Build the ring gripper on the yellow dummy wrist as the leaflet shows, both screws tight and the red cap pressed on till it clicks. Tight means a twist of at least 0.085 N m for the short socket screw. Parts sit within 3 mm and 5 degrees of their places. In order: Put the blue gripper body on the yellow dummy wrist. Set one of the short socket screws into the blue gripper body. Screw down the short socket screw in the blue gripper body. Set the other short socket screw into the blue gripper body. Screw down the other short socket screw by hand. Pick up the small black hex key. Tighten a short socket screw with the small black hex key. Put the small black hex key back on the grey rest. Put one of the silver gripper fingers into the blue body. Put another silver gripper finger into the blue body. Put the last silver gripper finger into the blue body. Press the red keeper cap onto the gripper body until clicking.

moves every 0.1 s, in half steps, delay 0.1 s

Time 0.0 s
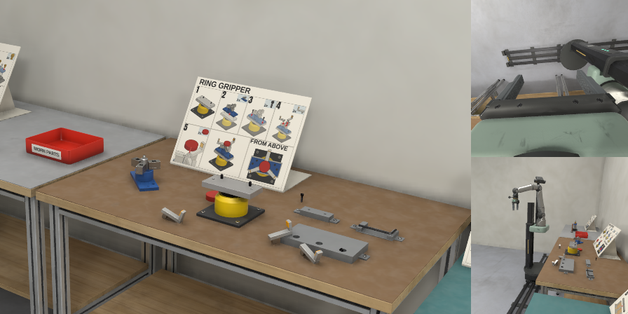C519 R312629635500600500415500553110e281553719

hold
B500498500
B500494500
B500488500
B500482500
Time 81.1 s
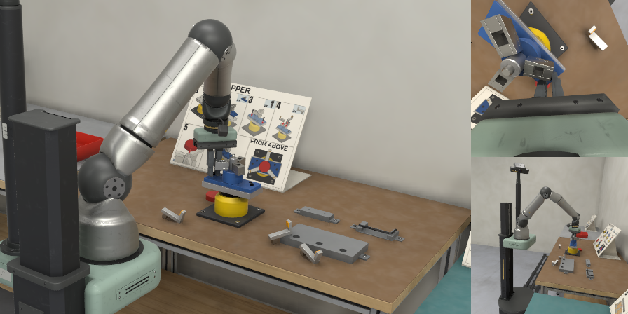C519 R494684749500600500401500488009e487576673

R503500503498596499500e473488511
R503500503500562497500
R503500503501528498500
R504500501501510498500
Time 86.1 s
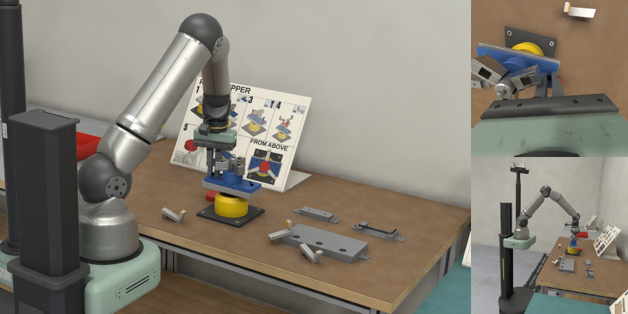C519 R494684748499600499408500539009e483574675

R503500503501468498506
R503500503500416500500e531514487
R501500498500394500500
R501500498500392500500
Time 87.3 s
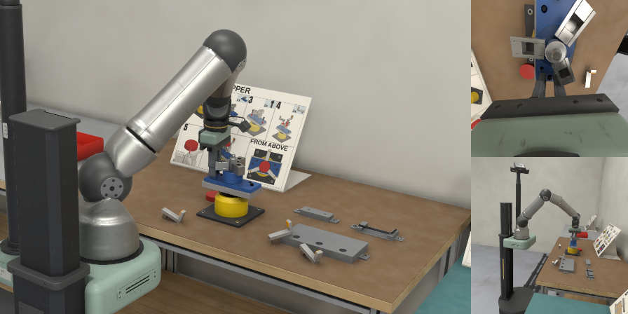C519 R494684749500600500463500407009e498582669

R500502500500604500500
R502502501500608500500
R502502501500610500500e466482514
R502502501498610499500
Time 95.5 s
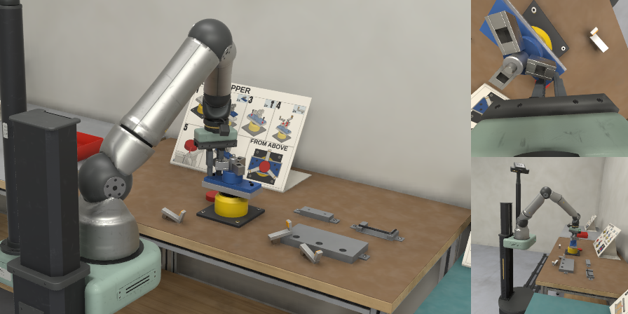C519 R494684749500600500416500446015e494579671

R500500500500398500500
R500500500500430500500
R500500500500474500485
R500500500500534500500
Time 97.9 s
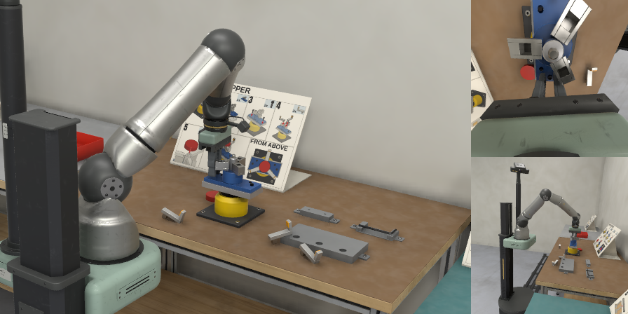C519 R494684749500600500463500407015e499583669

R500502500500584500500
R500502500500604500500
R500502503500608500500
R500502503500610500500e466482514
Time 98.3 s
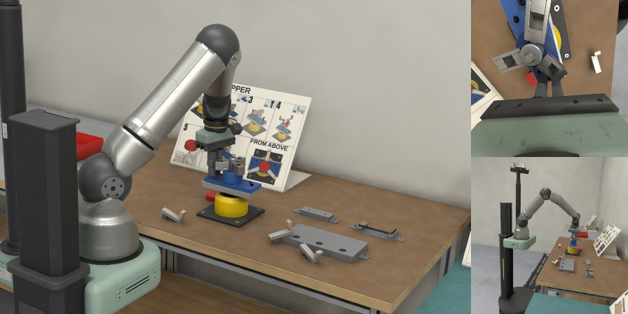C519 R494684748500600500417500445008e491578672

R500502503500610497500
R503502503500608497500
R503502503500602500500
R503502503500570500500e484492507
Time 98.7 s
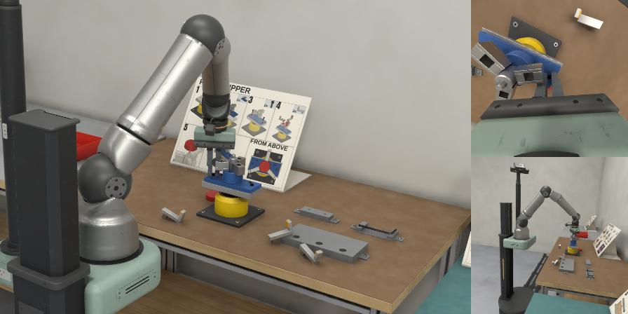C519 R494684748500600499403500524008e484574675

R503502503501534498500
R503502503501512498500
R503502503501504498500
hold
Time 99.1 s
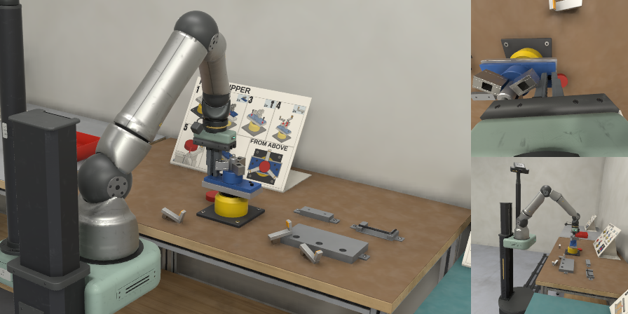C519 R494684748500600500412500548008e483574675

hold
R500500500500500500500
hold
hold
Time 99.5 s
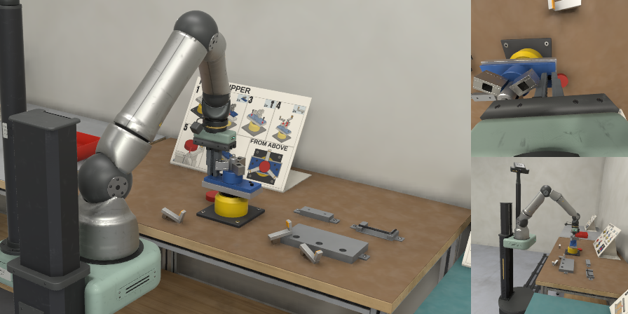C519 R494684748500600500413500548008e482573675

hold
R502500501500452500510
R503502503500406500507
R504502501500392500500
R502500501500392500500e538518485
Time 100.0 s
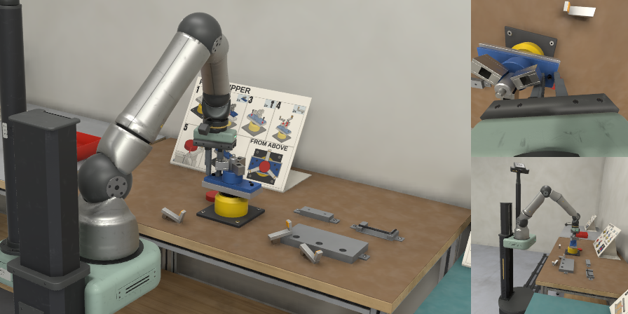C519 R494684749500600500400500505015e487576674

R500498500502390501500
R500500500502390501500
R500500500501392498500
R500500500500400500500
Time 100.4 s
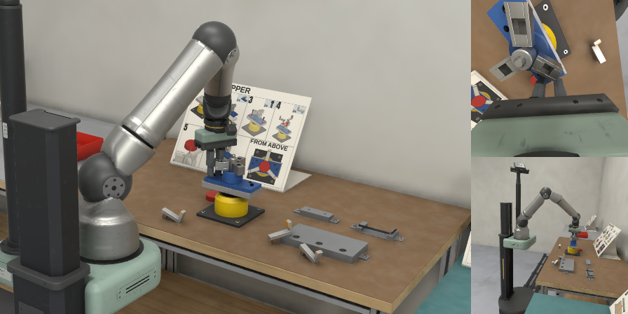C519 R494684749500600500423500437015e494579671

R500500500500430500500e528520491
R500502500500474500485
R500502500500534500500
R500500500500584500500
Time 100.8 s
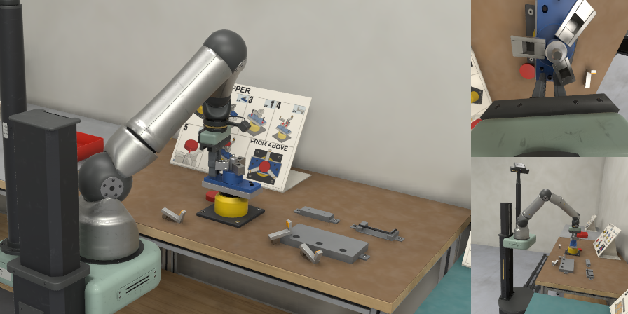C519 R494684749500600500460500408009e497581670

R500500500500606500500
R502500501500610500500
R502502501498608499500e466482514
R502502501498608499500
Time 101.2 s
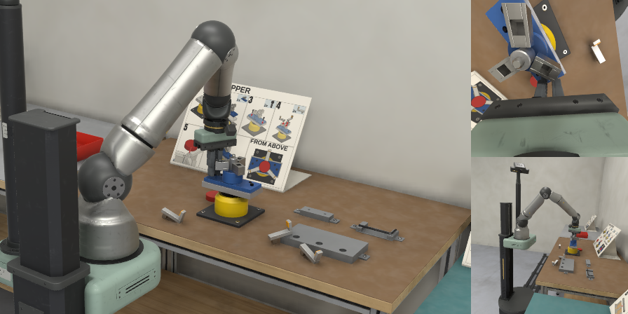C519 R494684748499600500411499455009e491577672

R502502501501608498500
R503500503501602498500
R503500503500570500500
R503500503498526499510
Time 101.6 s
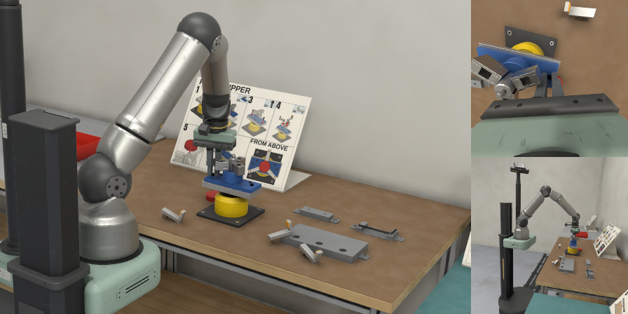C519 R494684748500600500408500539009e483574675

R503500503501466498506e517506495
R502502501501416498500
R501500498500396500500
R499500502500392500500
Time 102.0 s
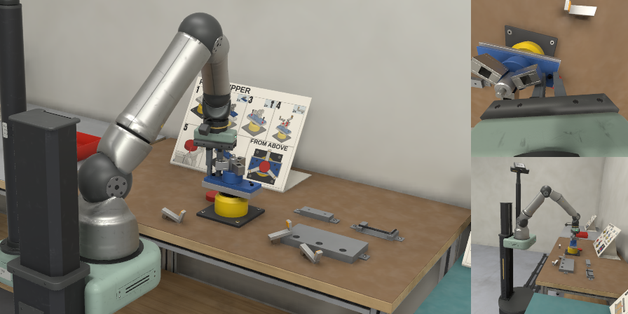C519 R494684749500600500401500515015e486575674

R502502501500390500500
R501500498500390500500e541524484
R500500500500392500500
R500500500500398500500
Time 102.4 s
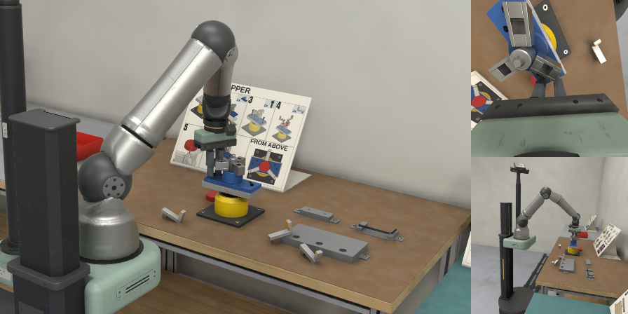C519 R494684749500600500429500429014e495580670

R499500502500430500500
R500500500500474500485
R500500500500534500500
R500502500500584500500e475484508
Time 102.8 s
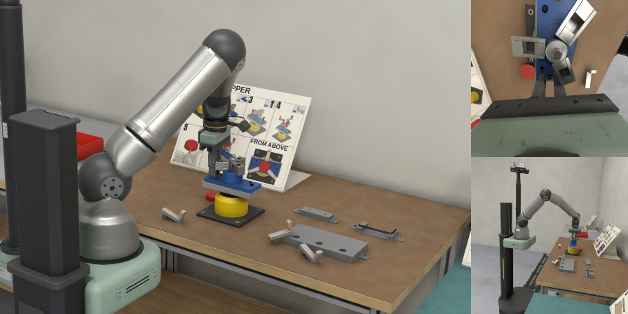C519 R494684749500600500464500407009e498582669

R500502500500606500500
R502502501500610500500
R502502501500610500500
R502502501500608500500
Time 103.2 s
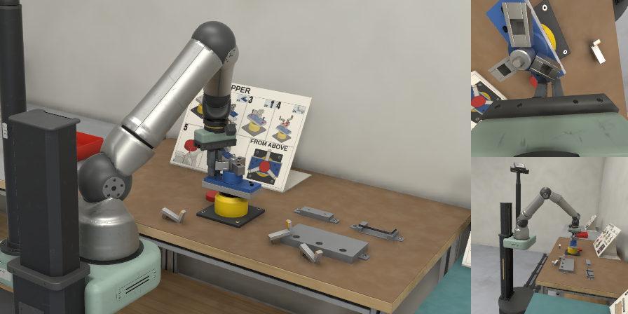C519 R494684749500600500411500454008e491578672

R502502501500608500500e469486513
R503502503498604499500
R503502503500570497500
R503500503501526498510
